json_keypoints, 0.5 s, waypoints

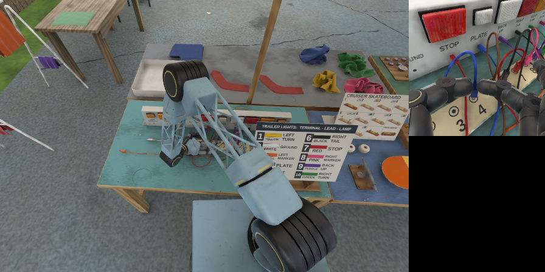R 641 185 933, 66 -62 -43, -68 -74 3, 4, tips 0 -18 158, 30 93 177, 0 10 161, -30 94 176. Base. Head -2 57. Camera 10 202 1911, 55 -2 -83, -3 -100 0
{"arm": {"points": [562.3, 259.5, 984.6, 649.3, 194.4, 932.2, 632.8, 176.5, 932.9], "thumb": [0.0, -17.6, 158.0], "index": [30.3, 93.4, 176.8], "middle": [0.0, 10.1, 160.6], "ring": [-30.3, 94.2, 176.3]}, "base": [0.0, 0.0, 0.000], "head": [-0.027, 0.988]}

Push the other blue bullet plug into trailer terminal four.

{"arm": {"points": [556.9, 261.7, 966.4, 646.6, 191.7, 926.9, 632.9, 177.1, 926.8], "thumb": [0.0, -13.4, 155.8], "index": [30.3, 94.0, 176.7], "middle": [0.0, 3.2, 156.6], "ring": [-30.3, 94.0, 176.3]}, "base": [0.0, 0.1, 0.000], "head": [-0.029, 0.987]}
